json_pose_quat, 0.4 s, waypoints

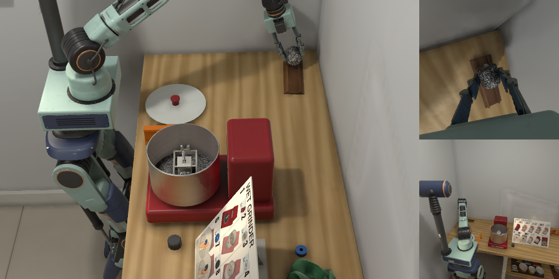R 689 291 70, 34 -2 -94, 94 -5 34, 50. Base. Camera 421 -1517 1453, -1 71 -71, 100 -1 -3
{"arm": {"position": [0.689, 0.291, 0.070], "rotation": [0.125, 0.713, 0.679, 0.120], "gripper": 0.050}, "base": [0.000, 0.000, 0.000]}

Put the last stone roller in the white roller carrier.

{"arm": {"position": [0.658, 0.245, 0.139], "rotation": [0.125, 0.708, 0.685, 0.117], "gripper": 0.041}}
